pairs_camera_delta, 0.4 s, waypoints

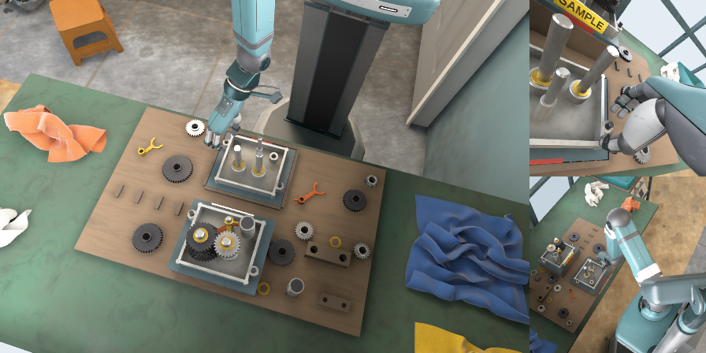R -101 -100 900, -3 40 91, -72 63 -30, 39, tips 15 20 124, 24 74 125, 7 74 125. Base. Camera 858, 3 -40 -92

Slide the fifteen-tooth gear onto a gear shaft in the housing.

position x=+24 y=-21 z=-63 rotation rx=+0.0 ry=-1.1 rz=-2.5 grip=-1 thumb thumb_x=+0 thumb_y=+0 thumb_z=+0 index index_x=+0 index_y=+0 index_z=+0 | base forward=+0 left=+0 turn_left=+0.0
